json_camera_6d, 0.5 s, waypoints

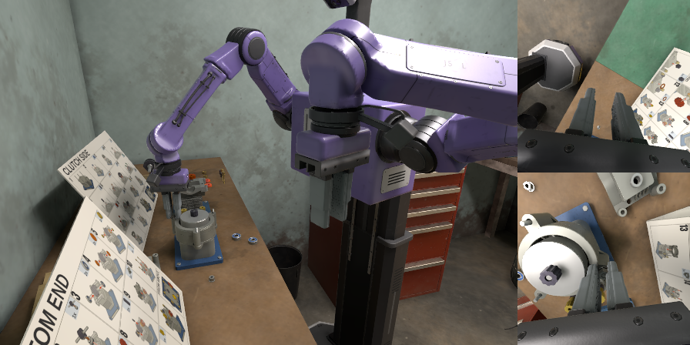R -238 112 899, 2 94 34, -100 3 -3, 14. L 102 59 465, 1 94 34, -82 21 -54, 26. Base. Camera 534, -1 -94 -34
{"right": {"position": [-0.238, 0.112, 0.899], "rotation": [0.034, 0.341, -0.939, -0.999, 0.028, -0.026], "gripper": 0.014}, "left": {"position": [0.102, 0.059, 0.465], "rotation": [0.574, 0.273, -0.772, -0.819, 0.206, -0.535], "gripper": 0.026}, "base": [0.000, 0.000, 0.000]}

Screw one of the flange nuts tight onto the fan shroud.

{"right": {"position": [-0.239, 0.112, 0.900], "rotation": [0.493, 0.294, -0.819, -0.870, 0.184, -0.457], "gripper": 0.017}, "left": {"position": [0.100, 0.059, 0.466], "rotation": [0.574, 0.269, -0.773, -0.818, 0.209, -0.535], "gripper": 0.026}, "base": [0.000, 0.000, 0.000]}
